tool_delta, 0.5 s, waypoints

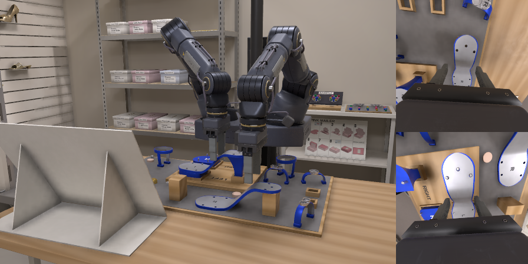R 56 313 1091, 0 100 0, -42 0 -91, 58. L 137 312 890, 0 100 0, -40 0 -91, 67. Base. Camera 1199, 0 22 98, 100 2 0

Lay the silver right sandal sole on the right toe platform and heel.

R455484449500500520479 L482503510 B500499500
